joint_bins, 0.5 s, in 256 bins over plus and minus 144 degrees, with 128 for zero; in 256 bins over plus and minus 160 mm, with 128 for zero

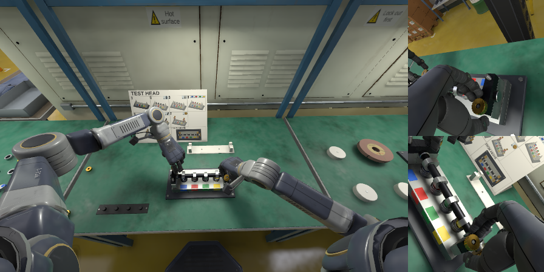R joints 68 47 -108 120 27 -66 28, 394 -106 119, 0 -1 -100, 87 50 -1, 31, tips 15 23 124, 23 70 125, 6 70 125, -10 41 61, -22 40 56. L joints 30 76 -100 64 117 -86 -110, 450 126 119, 0 1 -100, 77 64 0, 32, tips 15 -23 124, 23 -70 126, 6 -70 125, -10 -41 64, -22 -40 58. Torso joints 652. Base. Camera 112 -2 710, 66 -1 -75, -2 -100 0

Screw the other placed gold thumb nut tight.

120 143 132 114 178 135 68 85 128 128 128 128 128 128 128 129 129 128 128 131 129 127 130 144 129 122 148 121 158 169 84 128 128 128 128 128 128 128 128 128 128 129 129 129 129 130 128 128 128 128
